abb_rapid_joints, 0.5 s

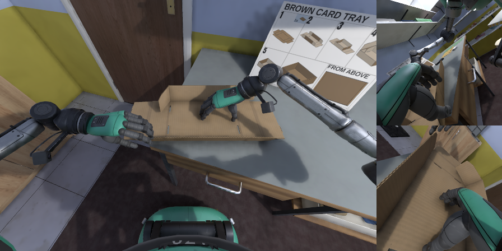R joints 55 47 -48 101 88 -71 -47, 490 -114 795, 1 3 -100, 8 100 3, 96, tips 15 -12 122, 21 106 124, 4 106 125, -13 107 121, -28 104 102. L joints 6 67 -10 120 133 -61 -83, 355 141 850, -2 -59 -81, 3 81 -59, 55, tips 15 -12 125, 21 -82 125, 4 -82 125, -13 -83 122, -28 -84 109. Torso joints 182. Base. Head 0 44. Camera 166 0 1217, 56 0 -83, 0 -100 0
T_ROB_R: MoveAbsJ [54.7,46.7,-48.5,101.1,88.4,-70.8,-47.5], vmax, fine, tool0;
T_ROB_R: g_MoveTo 96.0;
T_ROB_R: Set_thumb [15.2,-12.4,122.0];
T_ROB_R: Set_index [21.5,105.8,123.7];
T_ROB_R: Set_middle [4.3,105.9,125.1];
T_ROB_R: Set_ring [-12.7,107.0,121.3];
T_ROB_R: Set_little [-28.1,104.2,101.9];
T_ROB_L: MoveAbsJ [5.6,66.7,-10.4,119.9,133.1,-61.3,-83.3], vmax, fine, tool0;
T_ROB_L: g_MoveTo 54.6;
T_ROB_L: Set_thumb [14.6,-12.0,124.9];
T_ROB_L: Set_index [21.1,-81.5,125.3];
T_ROB_L: Set_middle [3.8,-81.6,125.3];
T_ROB_L: Set_ring [-12.6,-82.5,121.6];
T_ROB_L: Set_little [-28.0,-83.9,109.5];
Set_torso [181.8];
Set_base [0.0,0.0,0.0];
Set_head [0.0,44.0];

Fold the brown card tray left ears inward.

T_ROB_R: MoveAbsJ [54.1,46.5,-48.6,100.5,88.7,-70.3,-48.3], vmax, fine, tool0;
T_ROB_R: g_MoveTo 88.6;
T_ROB_R: Set_thumb [15.2,-8.3,123.0];
T_ROB_R: Set_index [21.5,105.6,123.8];
T_ROB_R: Set_middle [4.3,105.9,126.1];
T_ROB_R: Set_ring [-12.8,106.2,121.4];
T_ROB_R: Set_little [-28.0,104.1,102.6];
T_ROB_L: MoveAbsJ [12.3,62.4,-17.5,120.1,127.7,-59.4,-79.2], vmax, fine, tool0;
T_ROB_L: g_MoveTo 54.5;
T_ROB_L: Set_thumb [14.2,-11.6,124.9];
T_ROB_L: Set_index [21.0,-81.7,125.3];
T_ROB_L: Set_middle [3.8,-81.7,125.3];
T_ROB_L: Set_ring [-12.5,-81.9,121.6];
T_ROB_L: Set_little [-27.9,-83.9,109.5];
Set_base [-0.1,0.0,0.0];
